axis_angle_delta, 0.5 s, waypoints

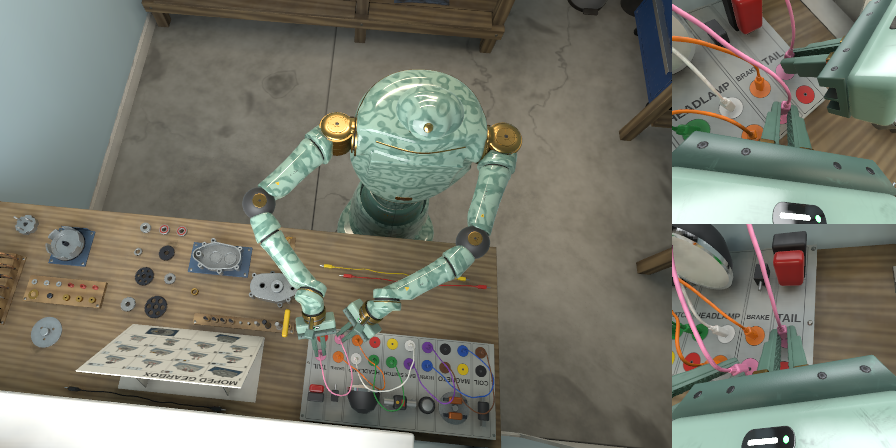R 697 -250 65, 69 16 -71, 23 -97 1, 11. L 648 -185 65, 43 -55 -71, -78 -62 0, 11. Base. Camera 800 -203 1477, -34 -2 -94, -7 100 1

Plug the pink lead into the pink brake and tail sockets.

right position: 0.0 0.0 -0.8; rotation: 0.20 0.98 -0.08 0.5; gripper: 0.0
left position: -0.1 0.0 -0.8; rotation: 0.52 -0.72 -0.46 0.1; gripper: 0.0
base: 0.0 0.0 0.0
